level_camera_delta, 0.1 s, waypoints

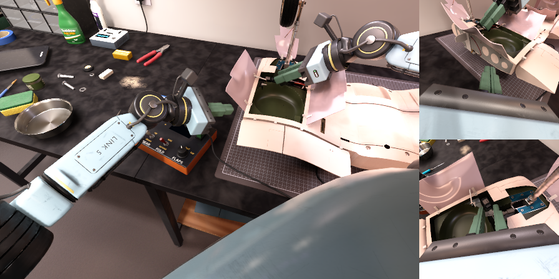R 196 333 499, -64 65 41, 52 -3 85, 20. L 46 371 408, 84 35 41, 38 16 -91, 0. Camera 1324, 0 77 64, 100 0 0

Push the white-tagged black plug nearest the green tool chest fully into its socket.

R500499500500500500494 L503501501500500500505
